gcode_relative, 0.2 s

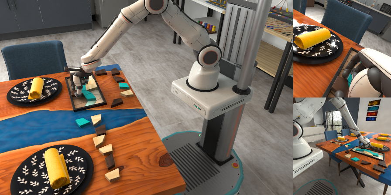R 627 -421 32, 25 -2 -97, -7 -100 1, 26, tips 24 33 156, 24 96 157, 9 64 89, -14 60 79, -31 60 72. Base. Camera 897 762 798, -44 -69 -57, -84 54 0

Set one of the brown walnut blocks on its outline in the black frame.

G91 G1 X-1.3 Y0.2 Z-2.2 A0.0 B0.0 C0.0 S10.5
